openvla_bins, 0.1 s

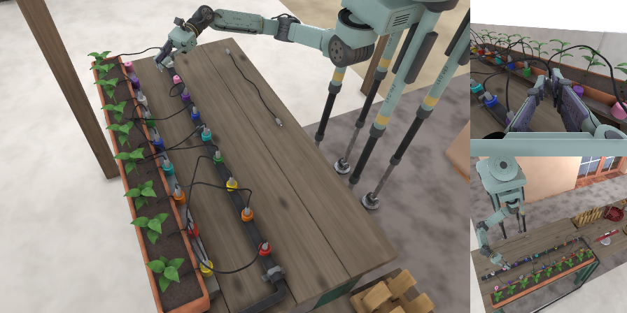R -250 -323 1144, -54 76 -36, -84 -43 34, 11. Base. Camera 841, 0 -63 -78

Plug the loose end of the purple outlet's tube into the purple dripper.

111 129 130 123 130 138 0 128 128 128
